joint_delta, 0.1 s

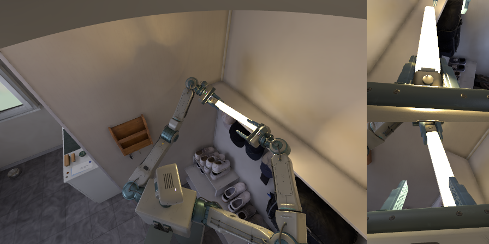R joints 24 138 103 14 47 -81, 450 -330 1763, 67 70 -26, 73 -53 44, 72. L joints 112 -19 34 -105 105 -61, 582 -178 1777, -22 -86 -46, -84 41 -37, 38. Torso joints 930. Camera -187 -228 2445, 64 24 -73, 29 -96 -6

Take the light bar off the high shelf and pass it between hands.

R502500501500500501500 L535496487470551456489
